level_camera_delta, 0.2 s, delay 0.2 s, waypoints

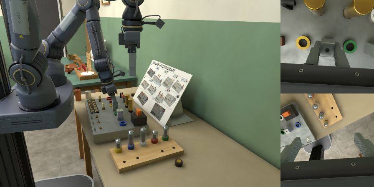R -24 165 685, 0 100 1, 1 1 -100, 110. L -134 446 1026, 24 97 8, 33 0 -94, 27. Base. Camera 538, 0 35 94, 100 -1 0

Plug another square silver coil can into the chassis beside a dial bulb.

R499499500500500500500 L500500500500500500512 B500500500
